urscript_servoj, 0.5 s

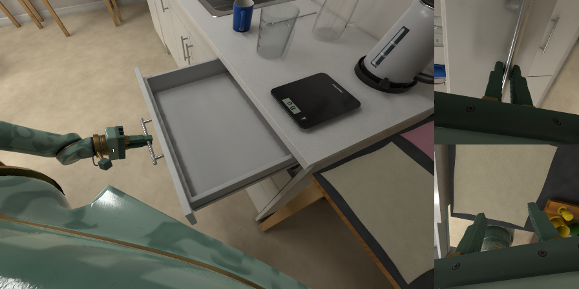R joints -11 134 17 115 -77 77 25, 423 -336 1072, 1 0 -100, -25 -97 0, 61. L joints 0 88 -56 103 -121 -46 -71, 353 382 804, 70 -60 -37, -28 24 -93, 12. Torso joints 301. Base. Head 25 58. Camera 144 29 1322, 48 22 -85, 42 -91 0
servoj([-0.1981, 2.3435, 0.2907, 2.0112, -1.3390, 1.3523, 0.4357]) # right
rq_move(114) # right
servoj([-0.0037, 1.5304, -0.9796, 1.7939, -2.1079, -0.8044, -1.2442]) # left
rq_move(228) # left
set_torso([0.301])
set_base([0.000, 0.000, 0.0000])
set_head([0.4351, 1.0135])

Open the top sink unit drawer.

servoj([-0.1965, 2.3431, 0.2901, 2.0134, -1.3397, 1.3519, 0.4372]) # right
servoj([-0.0273, 1.5550, -0.9981, 1.7808, -2.0796, -0.8672, -1.2389]) # left
rq_move(254) # left
set_base([0.000, 0.000, 0.0002])
